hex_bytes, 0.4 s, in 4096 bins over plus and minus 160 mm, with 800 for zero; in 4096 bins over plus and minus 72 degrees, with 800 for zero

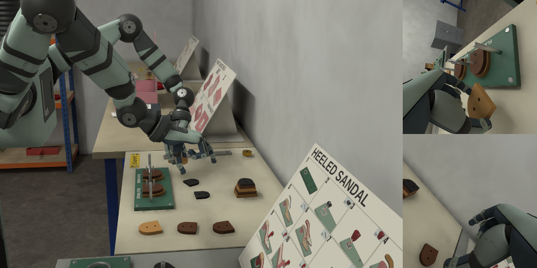R -5 390 971, 32 95 3, 94 -32 11, 43, tips 13 1 104, 12 78 105, 5 36 62, -8 34 55. L -67 496 1286, 28 94 -19, 54 1 84, 29, tips 12 -10 104, 13 -67 105, 5 -37 55, -8 -34 49. Base. Camera 553, 0 31 95, 100 -1 0

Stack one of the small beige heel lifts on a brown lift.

8017FD7FC80080080075780080080080080080080080080080080080093F4A36906E47F34EFD298008008008008008008007F27E98007F37E9800800800
